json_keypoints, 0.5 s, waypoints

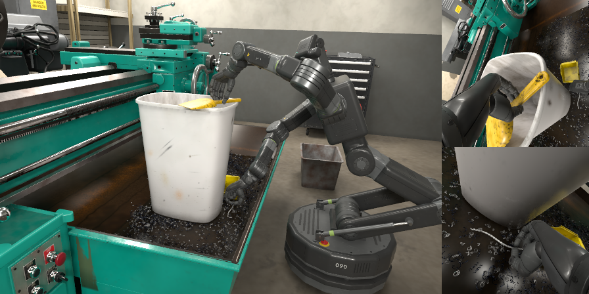R 521 185 366, 1 9 -100, 100 -3 0, 0, tips 17 36 106, 19 54 108, 6 44 64, -10 41 57, -22 41 51. L 566 293 894, 14 18 -97, -73 68 2, 18, tips 16 -30 125, 20 -63 126, 4 -63 125, -13 -59 121, -28 -58 109. Camera 205 1593 1141, 25 -91 -32, -96 -28 4
{"right": {"points": [520.4, 174.3, 485.7, 511.2, 185.1, 366.2, 531.2, 184.5, 366.2], "thumb": [17.5, 36.1, 106.0], "index": [18.8, 54.1, 107.8], "middle": [6.5, 43.8, 63.6], "ring": [-9.8, 41.3, 56.8], "little": [-21.7, 40.7, 51.4]}, "left": {"points": [549.0, 271.2, 1011.0, 551.8, 305.8, 894.5, 579.4, 280.0, 893.7], "thumb": [15.7, -29.9, 124.5], "index": [20.3, -62.9, 126.5], "middle": [4.2, -62.5, 124.8], "ring": [-12.8, -59.1, 121.5], "little": [-28.0, -58.4, 109.4]}}

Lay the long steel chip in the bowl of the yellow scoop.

{"right": {"points": [508.6, 174.8, 513.5, 499.2, 185.6, 393.9, 519.5, 185.0, 394.0], "thumb": [18.4, 39.7, 104.4], "index": [19.8, 51.2, 106.8], "middle": [6.4, 44.5, 66.7], "ring": [-9.8, 42.3, 57.9], "little": [-21.2, 41.3, 53.1]}, "left": {"points": [549.2, 271.3, 1010.4, 557.3, 300.9, 893.8, 574.1, 285.1, 893.2], "thumb": [16.2, -63.9, 110.0], "index": [19.6, -40.4, 117.8], "middle": [4.2, -55.0, 121.5], "ring": [-11.7, -54.0, 120.0], "little": [-27.9, -59.2, 109.4]}}
